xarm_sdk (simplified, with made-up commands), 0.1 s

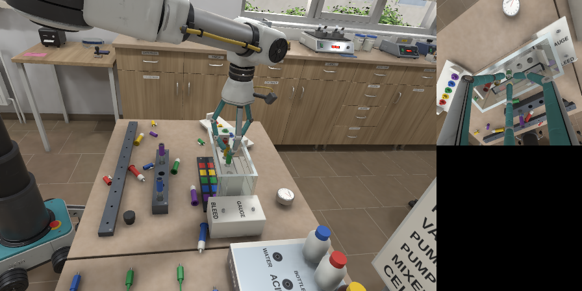R 562 -530 127, 0 0 -100, -100 -4 0, 22, tips 0 -18 199, 15 9 199, -15 9 199. Base. Camera 151 -961 526, 54 63 -55, 80 -59 10
arm.set_servo_cartesian([562.0, -530.2, 127.2, -180.0, -0.1, -87.9])
arm.set_gripper_position(109)
arm.move_thumb(0.0, -17.8, 199.1)
arm.move_index(15.1, 8.8, 199.5)
arm.move_middle(-14.9, 9.2, 199.4)
base.move(0.0, 0.0, 0.0)

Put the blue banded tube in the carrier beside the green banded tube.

arm.set_servo_cartesian([537.2, -529.5, 176.4, -180.0, -0.1, -88.0])
arm.set_gripper_position(143)
arm.move_thumb(0.0, -21.0, 199.0)
arm.move_index(18.3, 10.4, 199.5)
arm.move_middle(-18.2, 10.8, 199.4)
base.move(0.1, 0.0, 0.0)
